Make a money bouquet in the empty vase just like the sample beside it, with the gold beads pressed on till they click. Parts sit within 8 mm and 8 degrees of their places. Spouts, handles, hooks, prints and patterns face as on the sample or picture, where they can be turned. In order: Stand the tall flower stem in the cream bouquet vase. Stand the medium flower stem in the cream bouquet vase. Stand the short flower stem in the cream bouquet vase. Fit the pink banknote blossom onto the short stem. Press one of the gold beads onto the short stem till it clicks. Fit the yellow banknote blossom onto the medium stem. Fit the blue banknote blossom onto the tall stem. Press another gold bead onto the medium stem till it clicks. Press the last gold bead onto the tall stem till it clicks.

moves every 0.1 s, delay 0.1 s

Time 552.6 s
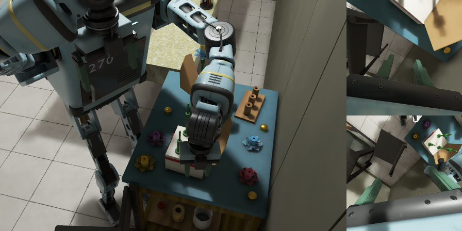C548 R466628393501600500577499564110e399610383 L520722389500600500600500503047e538655464

L537507499
L546509501
L550513505
L549516508
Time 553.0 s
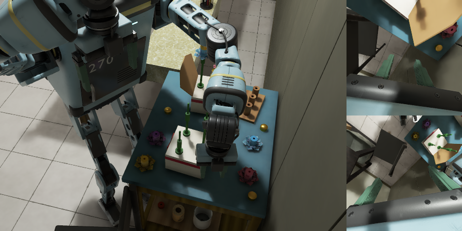C548 R466628393501600500577499564110e399610383 L537725390500600500600500502047e541659467

L546520514500500500500e512510510
L542524519501501500500e514510513
L538527524e519512518
L533531528e522514522
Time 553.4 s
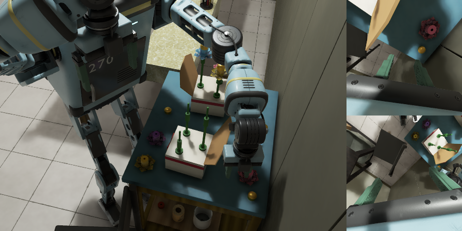C548 R466628393501600500577499564110e399610383 L556735397499600501600501501047e547664472

L528532529499500500500e521513525
L522532529
L515526524499499499500
L509519516
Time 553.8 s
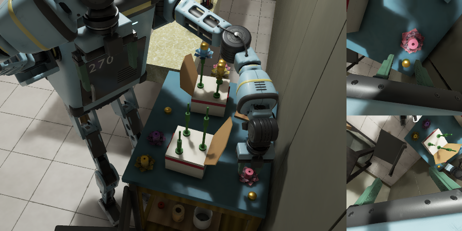C548 R466628394501600500577499564110e399610383 L568748409499600501600501502047e555670482

L504509508
L501503502
hold
hold
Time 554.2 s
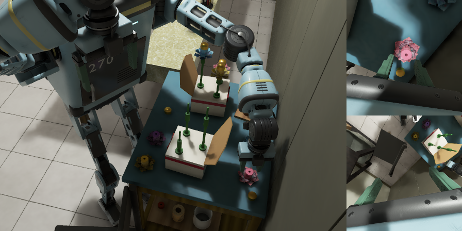C548 R466628393501600500577499564110e399610383 L569752412500600500600500502047e556671484

L502507503
L503515506
L503519506
L501517502
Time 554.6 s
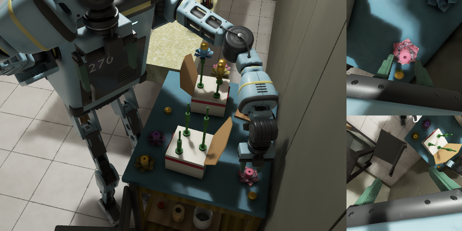C548 R466628393501600500577499564110e399610383 L570756414500600500600500502047e556674485

L499511499
hold
L500500500
L500499500500500500477
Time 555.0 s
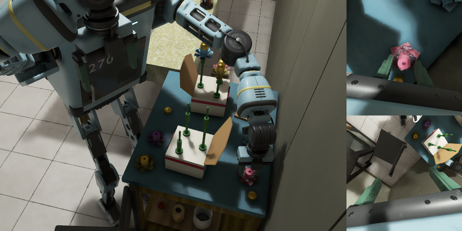C548 R466628393501600500577499564110e399610383 L570760414500600500600500502047e555676484

hold
L500500500
hold
hold
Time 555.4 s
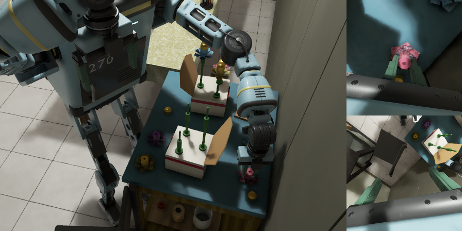C548 R466628393501600500577500564110e399610383 L570760414500600500600500502027e555676484

hold
L500490500500500500496
L499478500500499500500
L498464499e509476505
